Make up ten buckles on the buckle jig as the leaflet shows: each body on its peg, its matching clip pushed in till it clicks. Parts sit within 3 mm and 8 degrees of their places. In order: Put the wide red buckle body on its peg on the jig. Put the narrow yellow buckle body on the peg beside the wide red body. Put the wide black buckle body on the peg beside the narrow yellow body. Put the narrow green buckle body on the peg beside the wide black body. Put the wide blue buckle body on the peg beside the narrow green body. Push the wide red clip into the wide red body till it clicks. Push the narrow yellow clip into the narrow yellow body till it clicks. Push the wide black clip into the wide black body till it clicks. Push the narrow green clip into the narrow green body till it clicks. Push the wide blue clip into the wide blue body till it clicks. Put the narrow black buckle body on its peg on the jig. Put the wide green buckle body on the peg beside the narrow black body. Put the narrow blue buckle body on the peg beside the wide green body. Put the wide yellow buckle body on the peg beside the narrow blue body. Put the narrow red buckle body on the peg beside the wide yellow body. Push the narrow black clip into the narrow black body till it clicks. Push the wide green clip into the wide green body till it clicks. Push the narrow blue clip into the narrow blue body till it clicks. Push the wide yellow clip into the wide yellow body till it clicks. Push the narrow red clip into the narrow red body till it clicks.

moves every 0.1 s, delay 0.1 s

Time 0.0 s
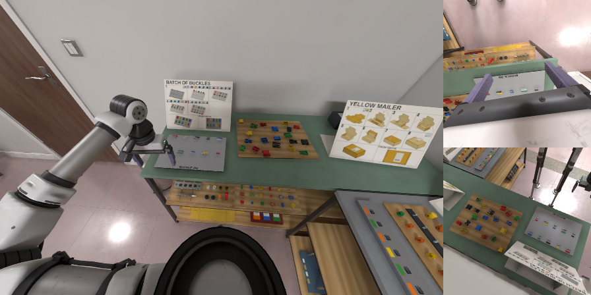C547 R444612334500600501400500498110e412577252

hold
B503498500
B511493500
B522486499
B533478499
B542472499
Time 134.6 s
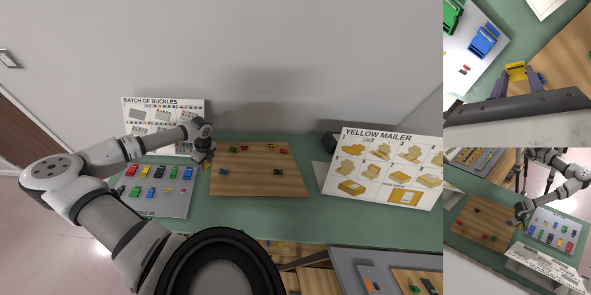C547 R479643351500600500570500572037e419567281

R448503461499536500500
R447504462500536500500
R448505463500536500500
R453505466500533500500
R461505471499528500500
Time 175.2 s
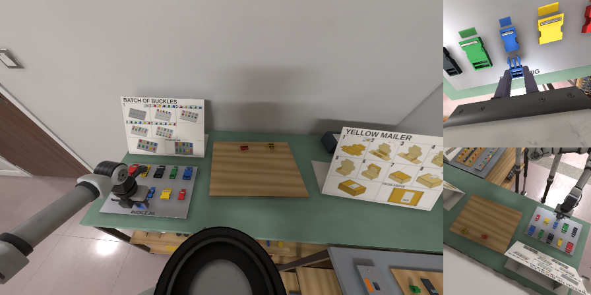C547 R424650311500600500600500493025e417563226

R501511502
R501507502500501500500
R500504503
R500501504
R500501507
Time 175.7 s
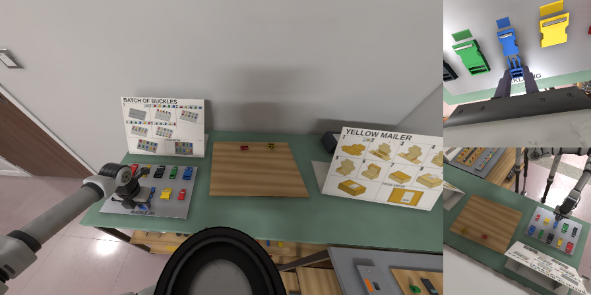C547 R424654312500600499600500492025e416565228

R501501509
R501501512
R501501514500499500500
R501501513
R501501510
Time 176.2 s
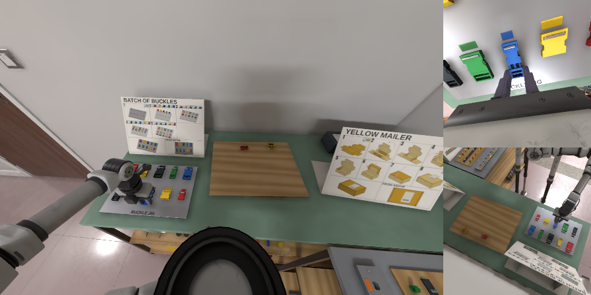C547 R425654317500600499600500493025e415566233

R501501506
R500501503
R500501500
R500501498
R500501497
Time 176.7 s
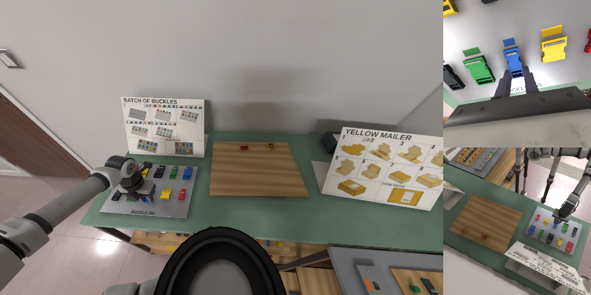C547 R425654318500600499600500493025e415566234

hold
hold
hold
R500501500499500500512
R500501501
hold
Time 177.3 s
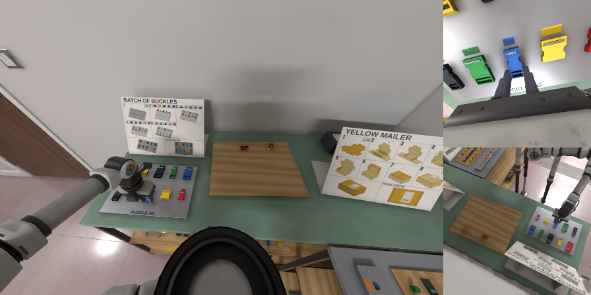C547 R425654318500600499600500493030e415566234

hold
hold
hold
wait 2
R500492500500500500513
R501484501500501500500
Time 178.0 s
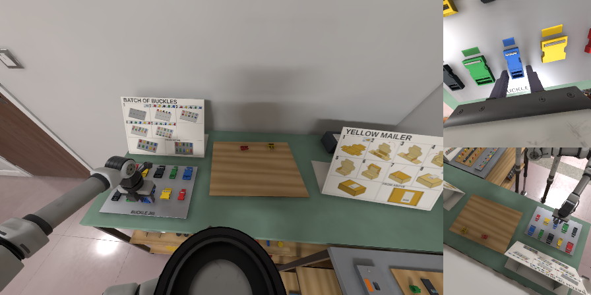C547 R425653318500600499600499493037e415566234

R508478505500506500500
R519478511500512500500
R535482520500521500500
R549487528500528500500
R557493532500533500500
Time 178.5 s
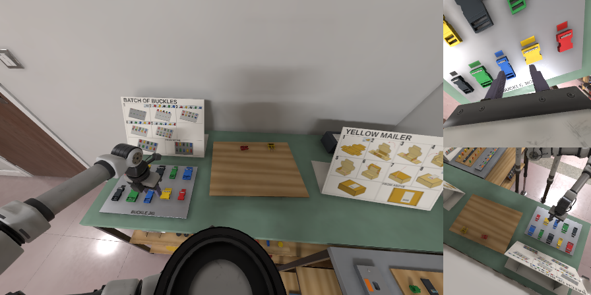C547 R438643325500600499594500466050e415561242

R559497533500536500500
R560499533500536499500
R561500534500536499500
R560500534500536499500
R560500533501536499500
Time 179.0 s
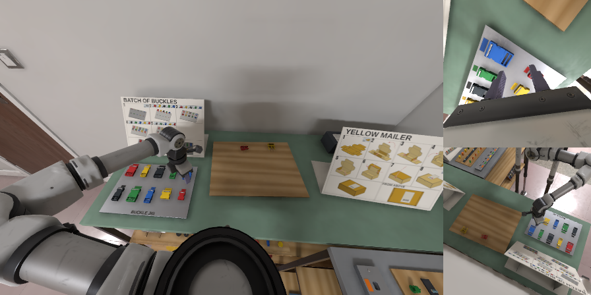C547 R468643342499600499556500417050e417562272

R560500533501535499500
R560500533500536500500
R560500534500536500500
R560500533500536500500
R560500533500535499500
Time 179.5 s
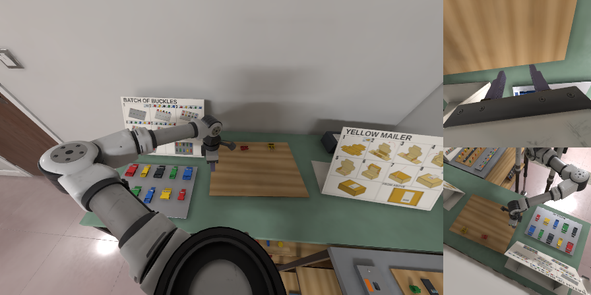C547 R499642359499600499495499400050e431566303

R560500533500535499500
R560500533501536499500
R560500534501536500500
R560500534501536500500
R560500534500536500500
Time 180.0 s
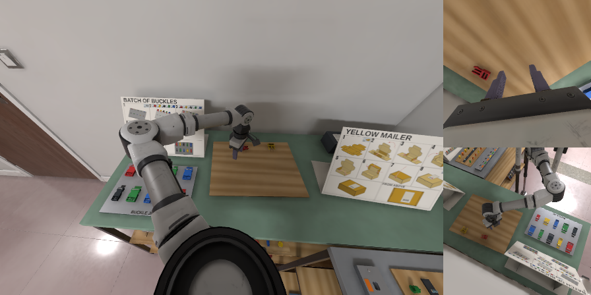C547 R530643376500600500437499422050e456570326

R560501534500536500500
R560503534501536499500
R560506533501536499500
R559507533501535500500
R554508530501532500500
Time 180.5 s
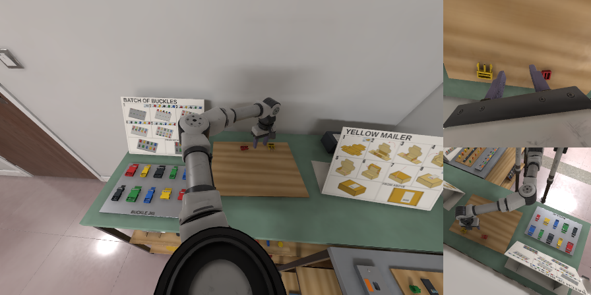C547 R560645393500600499403500475050e490576338

R545508526501527500500
R529506519501518500500
R516504511501510500500
R505502506
hold
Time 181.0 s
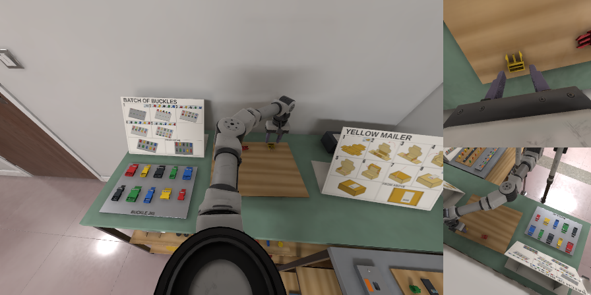C547 R575648401500600499400500504050e510580339

hold
hold
R500500500500500500500
R500500500
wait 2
R500506499
R500513499
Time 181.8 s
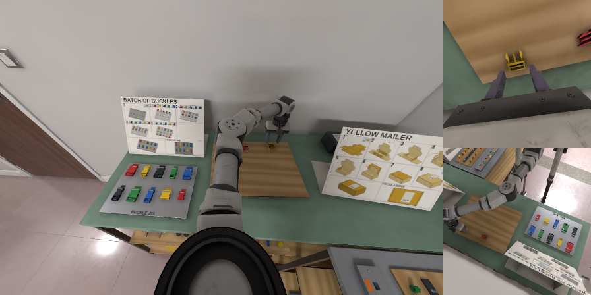C547 R574648401500600500400500504050e510580339

R500516499
R500514500500500500460
R500509500500500500460
R500506500500500500460
hold
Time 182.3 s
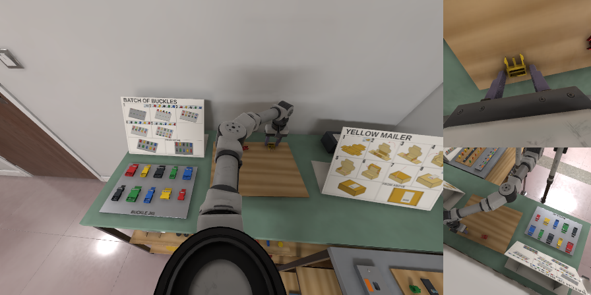C547 R574654400500600500400500504050e510583339

R500501500500500500460
R500500500500500500490
R500500500500500500490
R500500500500500500490
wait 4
R500492500
R498484499500499500500
R491477494500494500500
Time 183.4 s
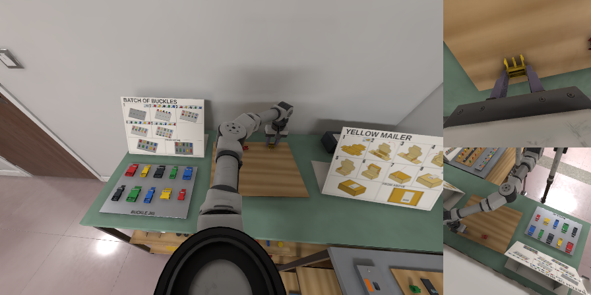C547 R574653400500600500400500504037e509582339

R481476487500487500500
R466479477500477499500
R453485468500469499500
R444492463500464500500
R442497460499461500500
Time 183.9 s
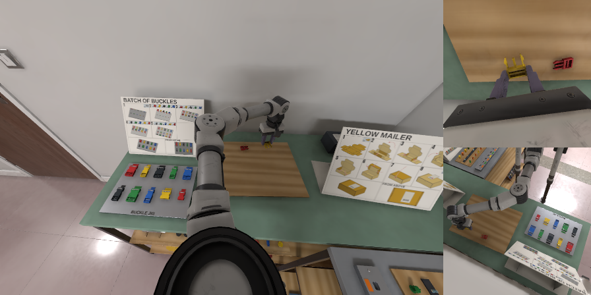C547 R559643390500600501405501469037e482574337

R441500459499460500500
R441500459499460500500
R441500460499461500500
R441500460499460500500
R441501460499460500500
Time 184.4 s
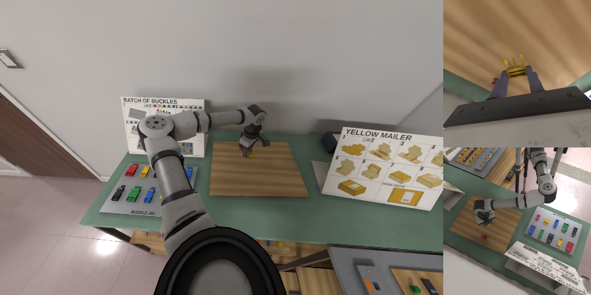C547 R529642370500600501446501416037e450568322

R441500460499460500500
R440500459499461500500
R441500459500460500500
R441500460500460500500
R441500460499460500500
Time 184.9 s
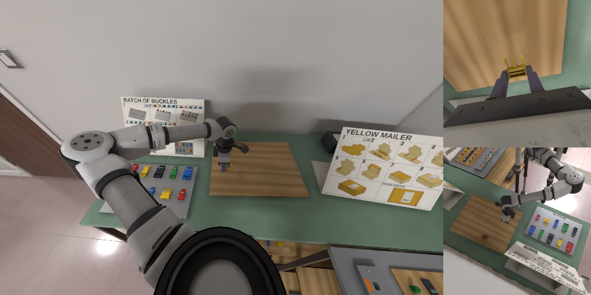C547 R497642348500600501520501402037e427562294

R441500460499461500500e469496432
R441501460500461500500e475495428
R442503460500461500500e482494427
R442505460500461500500e489494427
R442508460499461500500
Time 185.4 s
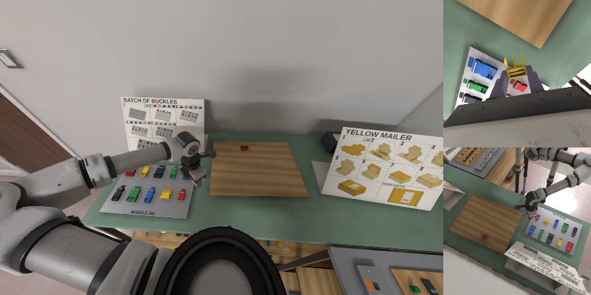C547 R470643329500600500574500432037e415559258

R443510461499462500500
R448512465500465501500
R456512470500471501500
R470510479500480501500
R483507488500489500500
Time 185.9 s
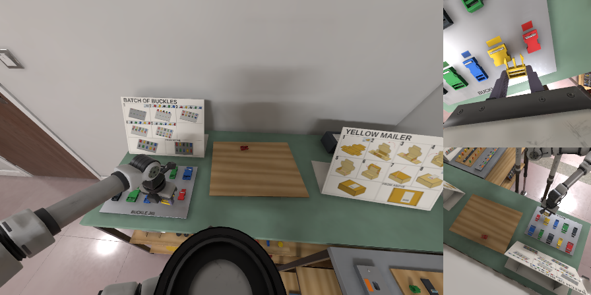C547 R444648312500600500599500486037e416559230

R493503495500495500500
R498501499
hold
hold
hold
hold
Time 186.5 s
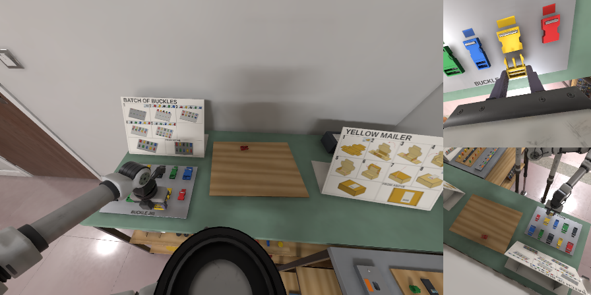C547 R441650310500600500600500493037e417560228

hold
R501505500499501500500
R501510500
R501511501
R500508501
R500503503
R500501504
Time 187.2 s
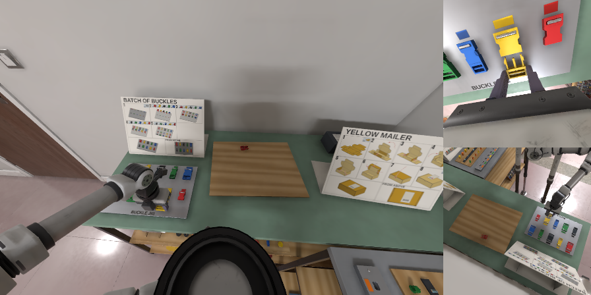C547 R442653310500600499600500492037e416562230

R500501507
R501501509
R501501513
R502501515
R501501514
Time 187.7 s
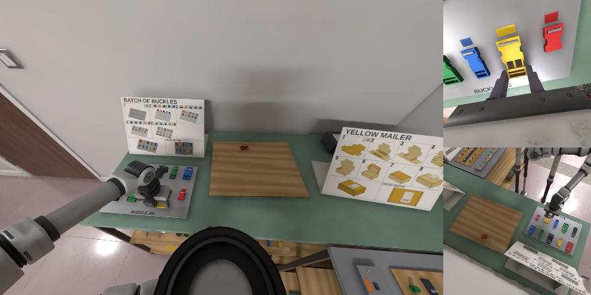C547 R442653315500600499600499492037e415563236

R501501510
hold
hold
R500501500
R500501497
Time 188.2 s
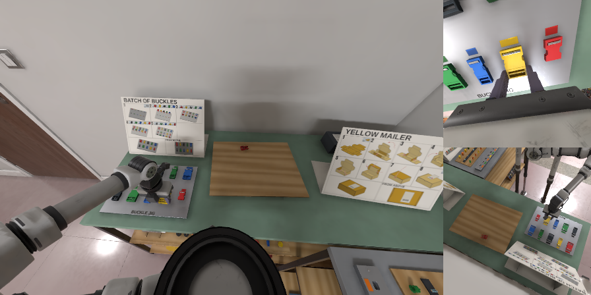C547 R442653317500600499600500492037e414563238

hold
hold
hold
R500501500499500500512
R500501501
hold
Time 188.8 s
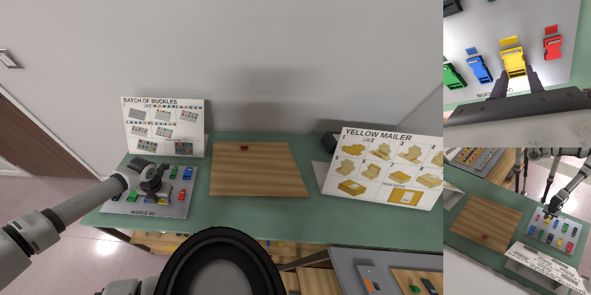C547 R442653317500600500600500492037e415563237

hold
hold
hold
hold
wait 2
R500492500
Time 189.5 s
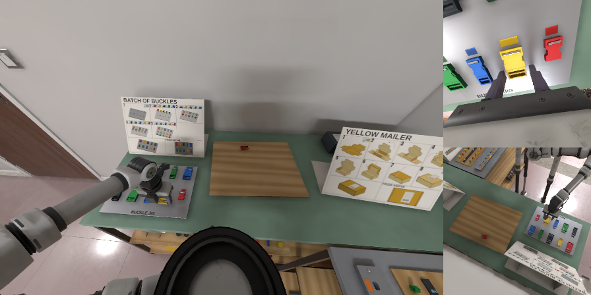C547 R442654317500600499600500492049e415563237

R501484501
R507479506500503500500
R516479514500507500489
R528482525500512500500
R539487534500516500500
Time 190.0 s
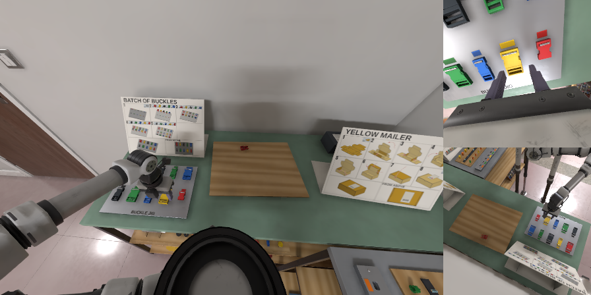C547 R446645321500600499599500486049e415558243

R545493539500519500500
R548497541500520500500
R548499542500520500500
R548500542501520500500
R548500542501520500500
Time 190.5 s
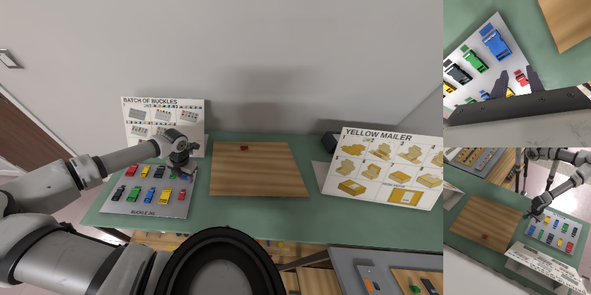C547 R470642341499600499589500454038e418560275

R548500542501520500500
R548500542500520499500
R548501541500520499500
R548500541501520500500
R548500541501520500500
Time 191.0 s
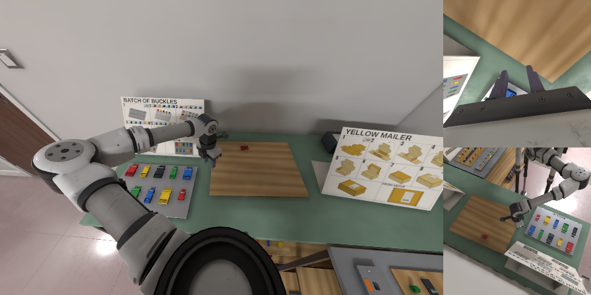C547 R497643364500600499564500423038e433564304

R548501542501520500500
R548504542500520500500
R548506542500520500500
R547508541501519499500
R542508537501518499500
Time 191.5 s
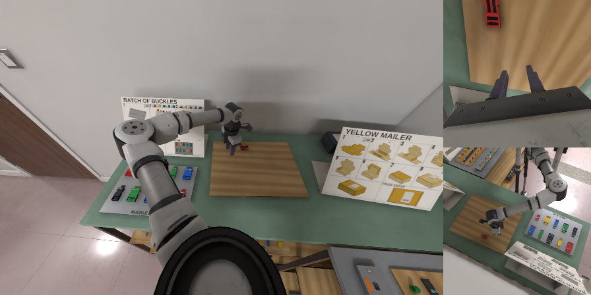C547 R519644383499600499537499407038e456570325

R536509531501515500500
R524507522501510500500
R513505513501506500500
R504502506
hold
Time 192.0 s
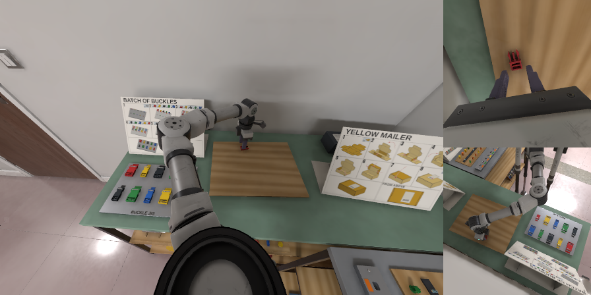C547 R532648395500600499518499402038e469574332

hold
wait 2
R500507499
R500513498
R500516498
R500514499500500500462
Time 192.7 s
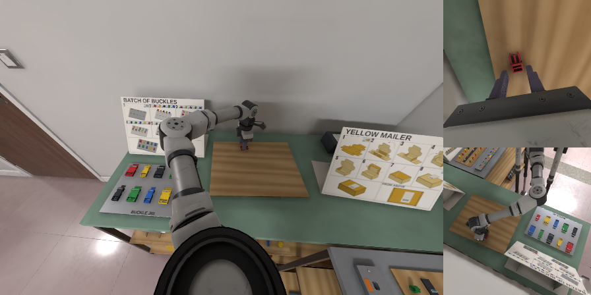C547 R533651394500600500518500402038e469576333

R500510500
R500505500
R500502500
hold
hold
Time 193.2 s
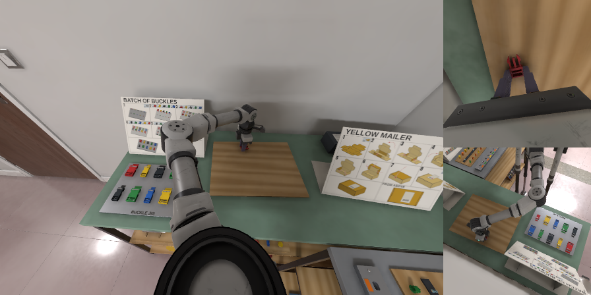C547 R533654394500600500518500402025e469578333

R500493500
R499485499500499500500
R494477493500496500500
R486476483500492500500
R474479470500487500500
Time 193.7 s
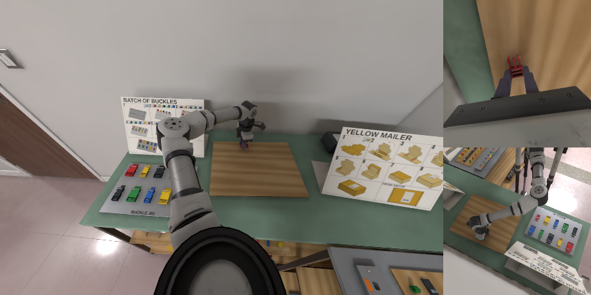C547 R530647391500600500523500403025e465573331

R464485459500482500500
R458492452499479500500
R456496448499478500500
R456499448499477500500
R456500448499477499500
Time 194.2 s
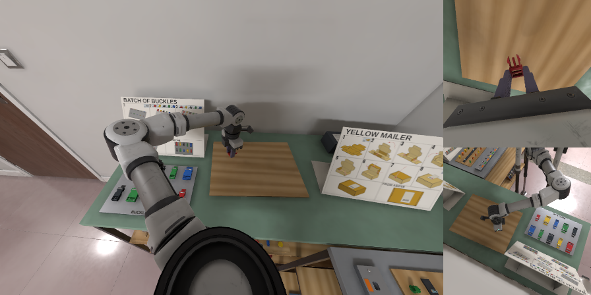C547 R510642368500600501556501417025e441565313

R455500448499477499500
R455500447499477500500
R455500447499477500500
R456501448500477500500
R456502448500477500500e474493433
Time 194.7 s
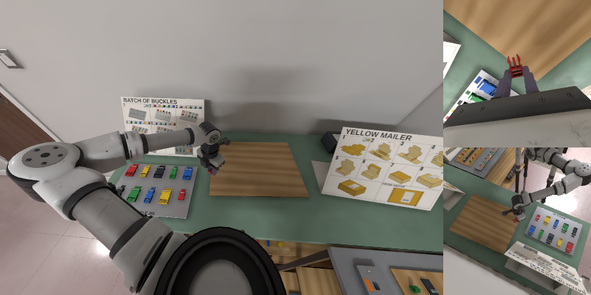C547 R487643341500600501584500445025e422559284

R456504448499477500500e479496431
R456508448499477500500
R456511449499478500500
R460512453499480500500
R467511461500483500500
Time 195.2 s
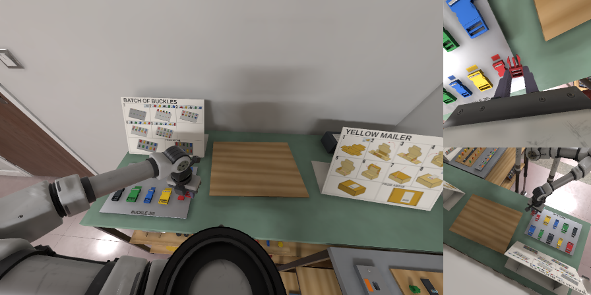C547 R464647314501600500599499484025e415557247

R478509473500488501500
R488507485500494501500
R495504494
R498501499499499500500
hold
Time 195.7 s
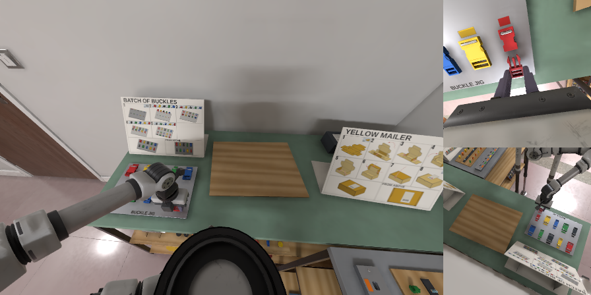C547 R459650308500600500600500493025e416557237

R500500500500500500500
hold
hold
hold
R500506501
R500511501499500500500
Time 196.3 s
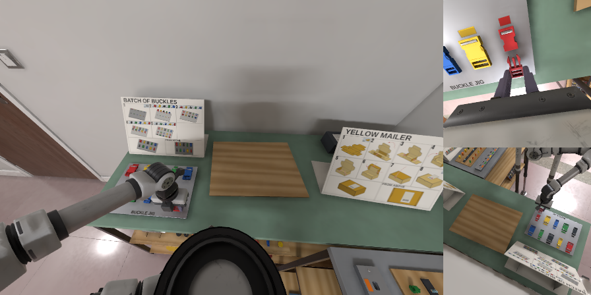C547 R459650308500600500600500493025e416557237

R500511502
R500507502
R500503503
R500501504
R500501507
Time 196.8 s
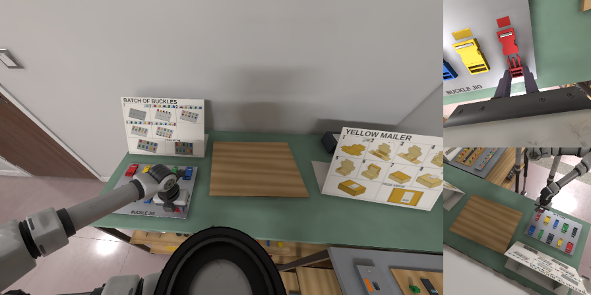C547 R459654309500600499600500493025e415559240

R501501509
R501501512
R501501514
R501501514
R501501510
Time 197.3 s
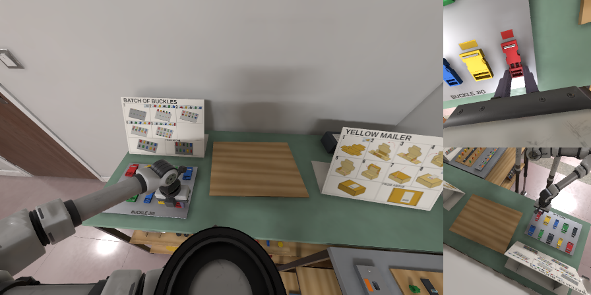C547 R460654314500600499600500493025e414561246

R500501506
R500501503
R500501500
R500501497
hold
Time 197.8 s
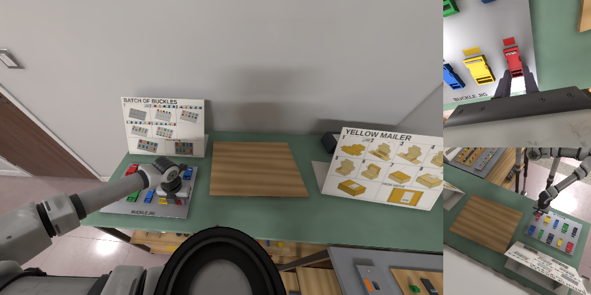C547 R460654315500600499600500493025e414561246

hold
hold
R500501500500500500512
hold
R500501501
hold
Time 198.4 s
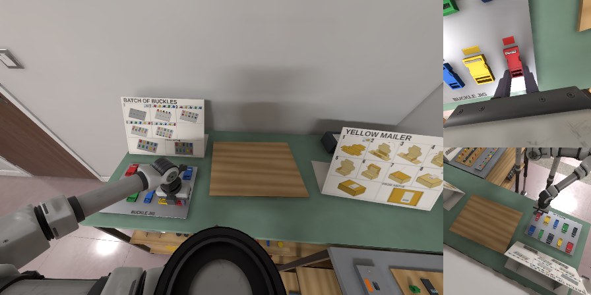C547 R460654315500600499600500493037e414561246

hold
hold
R500492500
R500484500
R499479500
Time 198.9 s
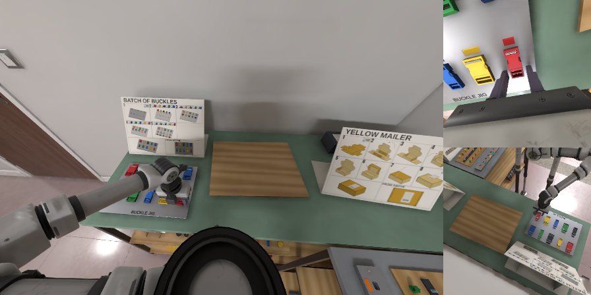C547 R460652315500600499600500493037e415559245

R499478501500500500540
R496471503500500500540
R494463505500500500540
R489458509500500500540
R486458512500500500540e499498493
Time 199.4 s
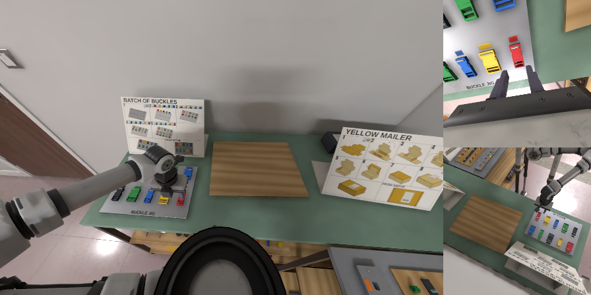C547 R457635317500600500600500493054e418550241

R482459515500500500536e497503496
R479460516
R478464517
R480468516
R485479512
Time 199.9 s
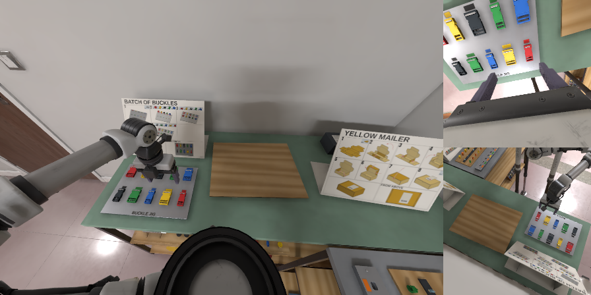C547 R448618324500600500600500493090e418549240

R491488507
R496496503
hold
hold
R500500500
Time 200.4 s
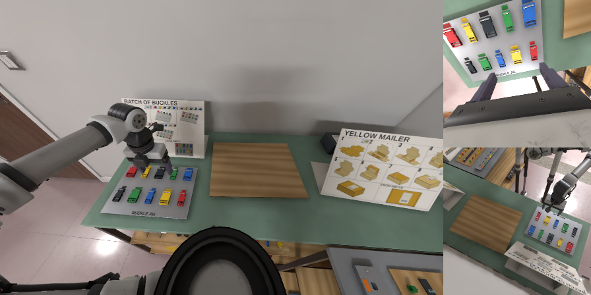C547 R445614327500600500600500493090e418548241

hold
hold
hold
hold
hold
